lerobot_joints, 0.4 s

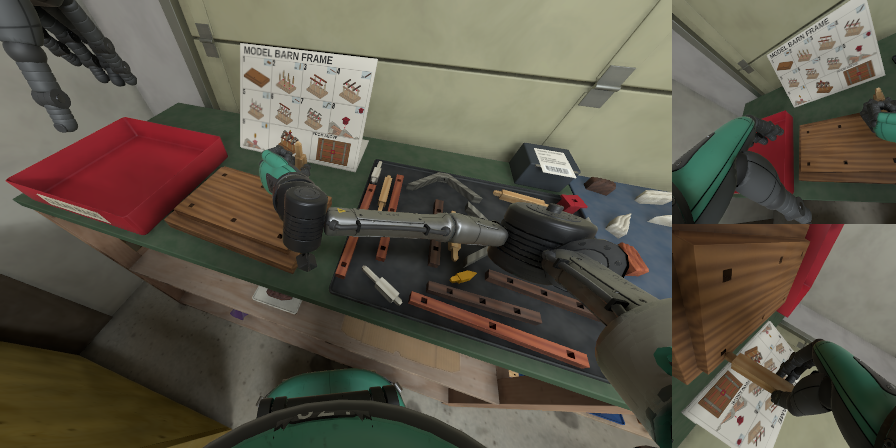R joints 67 23 -79 120 -6 -82 -11, 518 31 152, 87 -41 -27, 39 91 -12, 14, tips 16 36 126, 22 67 128, 4 65 127, -10 40 66, -22 39 60. L joints 86 61 -35 122 76 -109 48, 435 241 331, 0 0 -100, -100 0 0, 96, tips 15 12 123, 21 -106 124, 4 -106 125, -13 -107 122, -28 -104 102. Torso joints 237. Base. Camera 138 -7 442, 62 -6 -78, -8 -100 1
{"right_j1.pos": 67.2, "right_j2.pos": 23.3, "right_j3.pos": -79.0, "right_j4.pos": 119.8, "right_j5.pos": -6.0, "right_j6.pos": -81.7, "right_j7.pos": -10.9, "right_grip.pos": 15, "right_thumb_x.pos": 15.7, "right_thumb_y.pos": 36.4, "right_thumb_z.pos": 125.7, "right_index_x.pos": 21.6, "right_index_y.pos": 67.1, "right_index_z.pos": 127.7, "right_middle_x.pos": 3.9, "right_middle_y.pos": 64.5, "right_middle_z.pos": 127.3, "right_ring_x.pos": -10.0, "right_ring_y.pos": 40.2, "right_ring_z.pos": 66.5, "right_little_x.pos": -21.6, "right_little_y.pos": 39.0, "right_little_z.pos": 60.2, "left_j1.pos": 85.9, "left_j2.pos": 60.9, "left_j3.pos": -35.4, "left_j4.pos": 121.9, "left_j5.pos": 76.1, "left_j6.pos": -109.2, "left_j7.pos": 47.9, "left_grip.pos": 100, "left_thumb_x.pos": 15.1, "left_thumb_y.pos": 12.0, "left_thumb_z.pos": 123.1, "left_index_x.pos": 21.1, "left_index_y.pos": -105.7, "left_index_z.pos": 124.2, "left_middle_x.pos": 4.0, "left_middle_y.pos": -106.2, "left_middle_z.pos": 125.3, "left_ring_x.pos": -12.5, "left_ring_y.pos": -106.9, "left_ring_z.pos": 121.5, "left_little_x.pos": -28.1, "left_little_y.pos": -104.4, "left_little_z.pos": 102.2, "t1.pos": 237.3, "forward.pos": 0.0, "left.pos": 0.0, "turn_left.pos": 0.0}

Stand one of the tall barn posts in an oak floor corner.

{"right_j1.pos": 66.2, "right_j2.pos": 23.7, "right_j3.pos": -79.4, "right_j4.pos": 119.4, "right_j5.pos": -6.8, "right_j6.pos": -80.8, "right_j7.pos": -10.0, "right_grip.pos": 0, "right_thumb_x.pos": 14.1, "right_thumb_y.pos": 58.7, "right_thumb_z.pos": 117.7, "right_index_x.pos": 21.2, "right_index_y.pos": 58.5, "right_index_z.pos": 125.7, "right_middle_x.pos": 4.6, "right_middle_y.pos": 51.1, "right_middle_z.pos": 121.9, "right_ring_x.pos": -10.0, "right_ring_y.pos": 40.2, "right_ring_z.pos": 66.6, "right_little_x.pos": -21.3, "right_little_y.pos": 39.0, "right_little_z.pos": 60.2, "left_j1.pos": 85.9, "left_j2.pos": 60.8, "left_j3.pos": -35.4, "left_j4.pos": 121.9, "left_j5.pos": 76.1, "left_j6.pos": -109.2, "left_j7.pos": 47.9, "left_grip.pos": 100, "left_thumb_x.pos": 15.1, "left_thumb_y.pos": 12.0, "left_thumb_z.pos": 123.1, "left_index_x.pos": 21.1, "left_index_y.pos": -105.7, "left_index_z.pos": 124.2, "left_middle_x.pos": 4.0, "left_middle_y.pos": -106.2, "left_middle_z.pos": 125.3, "left_ring_x.pos": -12.5, "left_ring_y.pos": -106.9, "left_ring_z.pos": 121.5, "left_little_x.pos": -28.1, "left_little_y.pos": -104.4, "left_little_z.pos": 102.2, "t1.pos": 237.5, "forward.pos": 0.1, "left.pos": 0.1, "turn_left.pos": 0.0}
